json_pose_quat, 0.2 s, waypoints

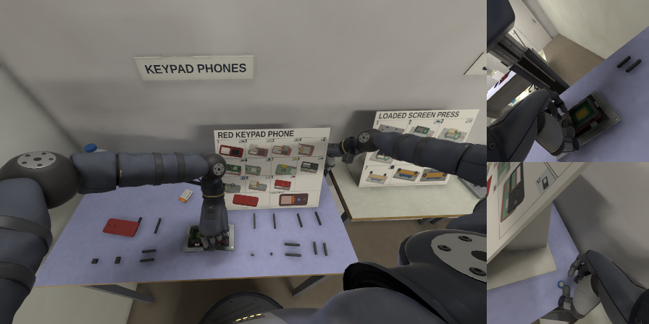R 485 -458 24, -4 9 -100, 89 46 0, 9, tips 18 30 107, 18 65 108, 6 43 74, -10 40 66, -21 39 60. L 357 -2 33, 0 2 -100, 95 -32 -1, 18, tips 17 -23 107, 17 -68 108, 6 -44 74, -10 -40 66, -21 -39 60. Base. Head -19 49. Camera 124 -26 609, 62 -21 -75, -32 -95 0
{"right": {"position": [0.485, -0.458, 0.024], "rotation": [0.039, -0.519, -0.853, -0.026], "gripper": 0.009, "thumb": [0.018, 0.030, 0.107], "index": [0.018, 0.065, 0.108], "middle": [0.006, 0.043, 0.074], "ring": [-0.010, 0.040, 0.066], "little": [-0.021, 0.039, 0.060]}, "left": {"position": [0.357, -0.002, 0.033], "rotation": [0.008, -0.812, -0.583, -0.004], "gripper": 0.018, "thumb": [0.017, -0.023, 0.107], "index": [0.017, -0.068, 0.108], "middle": [0.006, -0.044, 0.074], "ring": [-0.010, -0.040, 0.066], "little": [-0.021, -0.039, 0.060]}, "base": [0.000, 0.000, 0.000], "head": [-0.330, 0.851]}

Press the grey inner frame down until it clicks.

{"right": {"gripper": 0.010}, "left": {"position": [0.357, -0.003, 0.028], "rotation": [0.002, -0.812, -0.584, -0.001], "gripper": 0.013, "thumb": [0.017, -0.026, 0.105], "index": [0.017, -0.065, 0.106], "middle": [0.006, -0.044, 0.073], "ring": [-0.010, -0.040, 0.065], "little": [-0.021, -0.039, 0.059]}, "head": [-0.328, 0.850]}
